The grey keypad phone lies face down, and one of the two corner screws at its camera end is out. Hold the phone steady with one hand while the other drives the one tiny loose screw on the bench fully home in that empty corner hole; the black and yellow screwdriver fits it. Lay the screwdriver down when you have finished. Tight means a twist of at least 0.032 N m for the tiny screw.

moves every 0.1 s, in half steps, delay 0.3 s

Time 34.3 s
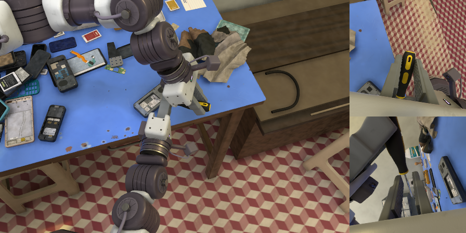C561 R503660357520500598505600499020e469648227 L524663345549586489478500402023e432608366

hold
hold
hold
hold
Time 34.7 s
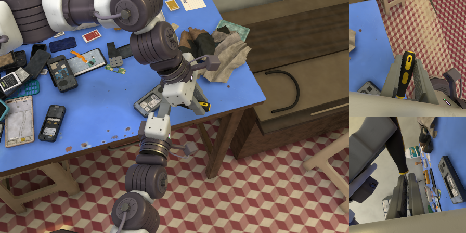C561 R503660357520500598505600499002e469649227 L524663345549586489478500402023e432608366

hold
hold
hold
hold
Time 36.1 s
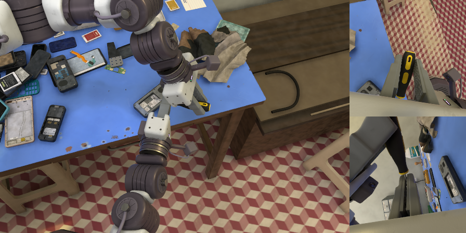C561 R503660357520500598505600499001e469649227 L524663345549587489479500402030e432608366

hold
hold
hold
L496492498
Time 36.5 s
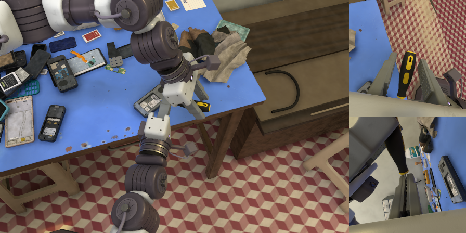C561 R503660357520500598505600499001e469649227 L524663345549587489478500402044e432608366

L486470499e493470514
L474442504e484442527
L460414508497494500500e472420535
R497496497500500497500 L447408509491486502500e462410535
R497496497497500484500 L444428508480470504500e454424529
R500498497494500468500 L448454507471454506500e450454522
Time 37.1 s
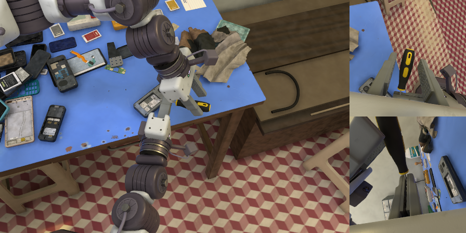C561 R503660357520500598505600499001e469649227 L521655346549587490479500402044e428598371

R500498497490500451500 L454476505465446506500e458486512
R500500497488500439500 L460486505465444506500e458498509
R500498497487500432500 L460490505467444507500
R500498497486500428500 L459488504468444506500
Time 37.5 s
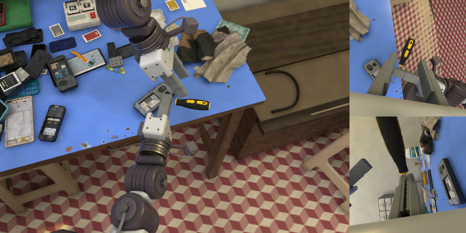C561 R503660357520500598526597495001e471648226 L509642348550586489510481402044e418587376

R500498497485500426500 L459490504467444504500
R497498497486500428500 L461488504467446504500
R497498497486500428500 L460490505465446506500
R500498497486500428500 L460490505467446507500
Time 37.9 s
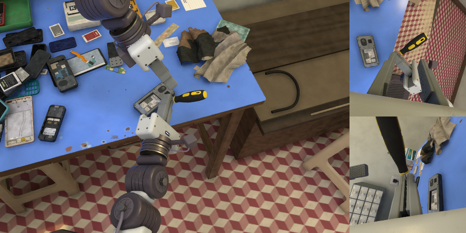C561 R503660357520500598565575487001e476644226 L501640349551585489544463418044e409586378

R500498497486500428500 L460490505468446506500
R500498497486500428500 L464490504470450505500
R500496497485500426500 L471490503474458504500
R500496497484500429500 L477492501483472504500
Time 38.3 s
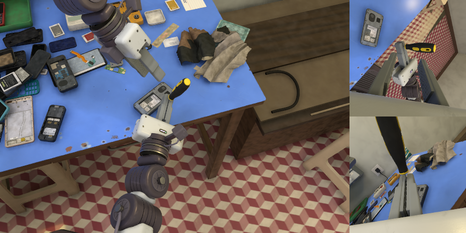C561 R503660357520500598593530481001e480641227 L493638351552585488572449452044e399584378

R500498497485500434500 L489496499491486502500
R500498497488500439500
R499498498491500452500
R497498497494500468500 L502502496500500500492
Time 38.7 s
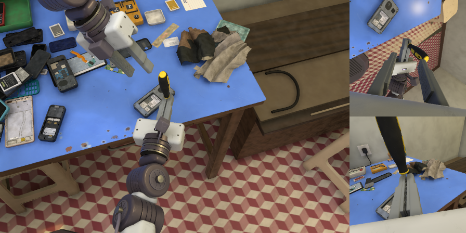C561 R503660357520500598595476481001e485636228 L487637352553584489582446482044e394582378

R497496497497500481500 L509516495
L519532492
L526542491
L528542492
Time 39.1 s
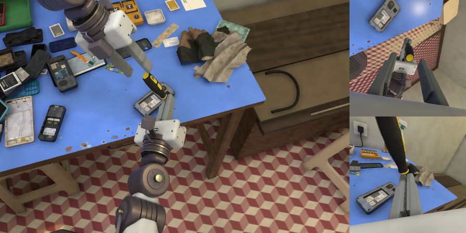C561 R503660357520500598583447483001e486634229 L488638352553584489583446483040e395583378

L525540492
L519534492502500499464
L509518495
hold
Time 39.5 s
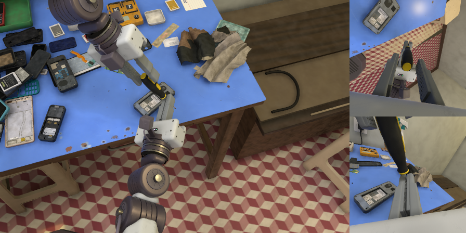C561 R503660357520500598582446483001e486634229 L494647351553584489583446483036e400588378

L499496498
hold
hold
hold
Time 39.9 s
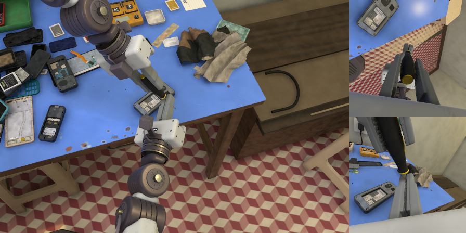C561 R503660357520500598582446483001e486634229 L496651350553584489582446483021e401589378

hold
hold
hold
R497498497500500500512
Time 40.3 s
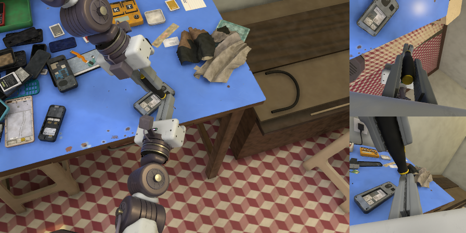C561 R503660357520500598582446483001e486634229 L496651351553584489582446483021e401589378

hold
hold
hold
R498498491
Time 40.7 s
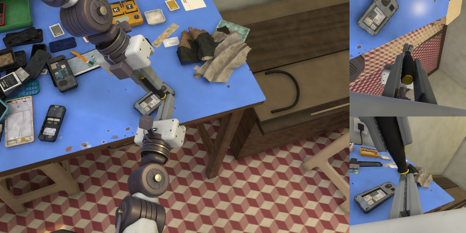C561 R503660357520500598582446483009e486634229 L496650351553584489582446483021e401589378

R493498467
R486500446498498504490
R473508452493494519500
R459520477486492533500 L493498501501500504500
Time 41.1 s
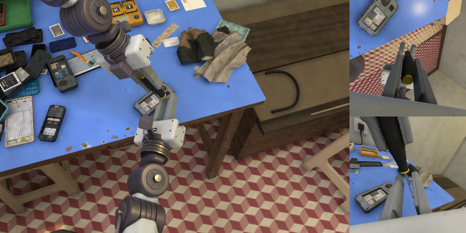C561 R502660355520500598582446483018e488634226 L496650351553584489582446483021e401589378

R451528507483490541500 L474498522503500516500
R451530529479488547500 L454500545506500529500e527480501
R452530539479488549500 L437500562509500542500e535468501
R455530533479488547500 L430500565511500546500e543456501
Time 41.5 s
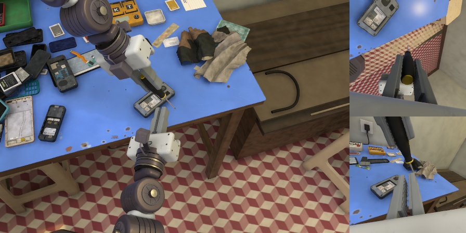C561 R497663349515510598591459490006e492634220 L495650351551585489584448483021e402589378

R465532524483490533500e491488526 L434498559509500542500e538438499
R477534519490494519500e480496538 L442496549508500538500e536428496
R484538519493496514500e472502537 L450498546507500533500e536434493
R489538518497498508500e464504538 L457514536506500526500e533452493
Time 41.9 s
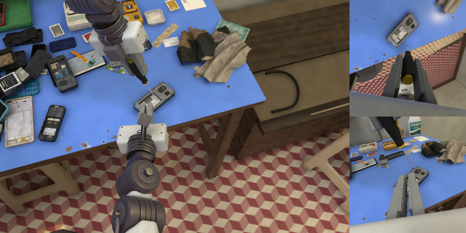C561 R487670357500527596600492502006e490632227 L482651364525597494595475480021e408579378

R495544512 L467538529507500520500e529476494
R498528507 L482548516e525494495
L493544504501500504500e520502496
L497526497e512504498
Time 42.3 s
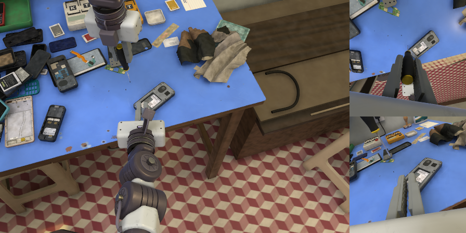C561 R484679361495531595600501505006e483633234 L473654373503600499598497479021e414569377

Le503504500
hold
hold
hold
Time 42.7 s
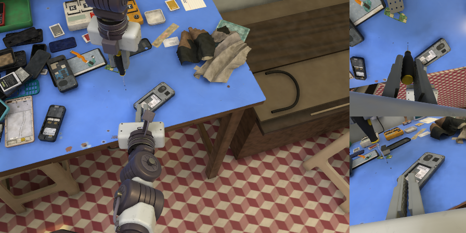C561 R484682362496531595600500505006e482633235 L471662375499600500598501479021e416569377

R499500498
R499504498
R497508497
R497508497
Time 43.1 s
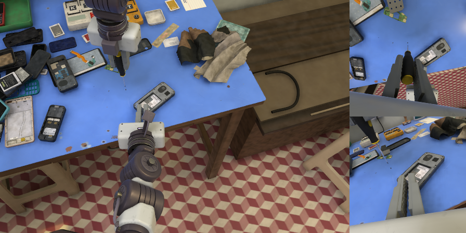C561 R484682362496531595600500505006e482633235 L471662375500600500598500479021e416569377

R499512496
hold
hold
R499510496
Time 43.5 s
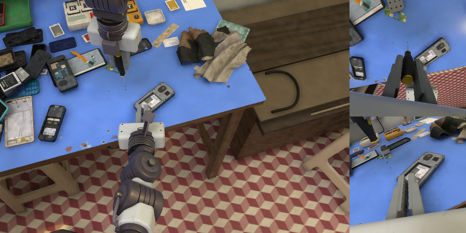C561 R484682362496530595600500505006e481634236 L471661375500600500598500479021e416569377

hold
hold
L499498498502456499500
L499500498502412499500
L497502500500392500500e504500499
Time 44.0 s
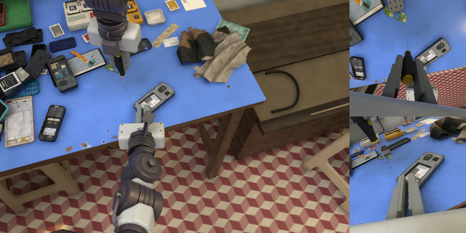C561 R484682362496530595600500505006e481634236 L471661375500600500598500479021e416569377

L498502501500392500500e504492499
L500500500500392500500
L502500499500392500500
L500502500500394500500e503504500
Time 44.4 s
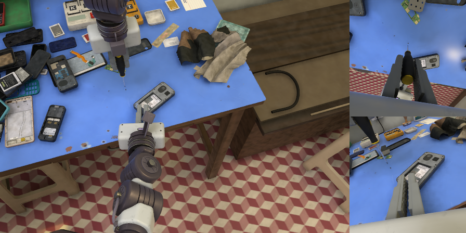C561 R484682362496530595600500505006e481634236 L471662375500600500588500548021e416569377

L500502500500394500500
L502500499500394500500e509496498
L502500499500392500500
L502500499500392500500e509500498
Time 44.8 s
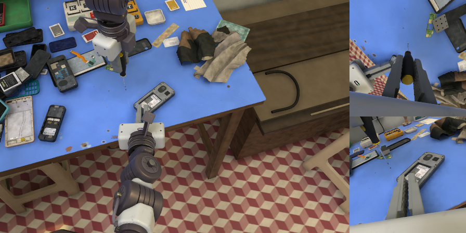C561 R484682362496530595600500505006e481634236 L471663375500600500528500596021e416571377

L500502500500400500500
L500500500500436500500
L499500498500476500500
hold
